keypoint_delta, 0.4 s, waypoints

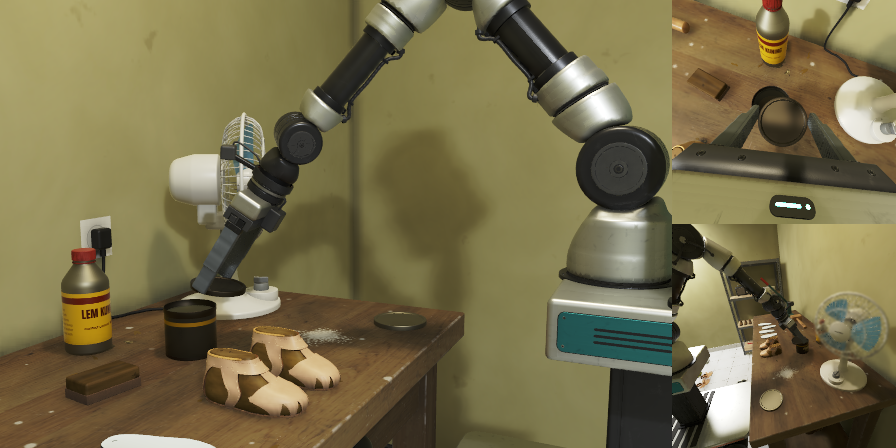R -202 252 1130, -52 84 13, 24 0 97, 92. Camera 1256, 0 14 99, 100 0 0

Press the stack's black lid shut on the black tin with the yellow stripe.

R497501498501499508494499489
